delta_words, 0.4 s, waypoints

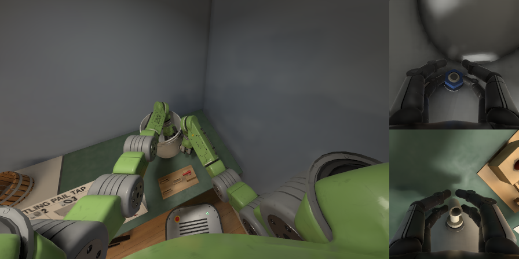R -35 745 374, -5 100 -3, -40 -5 -91, 7, tips 18 -12 144, 18 10 144, -18 21 147, -18 -19 147. L -127 748 414, 24 89 -40, 37 29 88, 27, tips 18 21 147, 18 -21 146, -18 -23 147, -18 23 147. Base. Camera 814, 0 82 58, 100 0 0

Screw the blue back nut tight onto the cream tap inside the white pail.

R right 1 away 3 tipnear 32 tipleft 14 open 11t500495502i500506503m500493499r500502500 L right 1 tipaway 0 open 1t500500500i500500500m500537482r500463482 B500500500
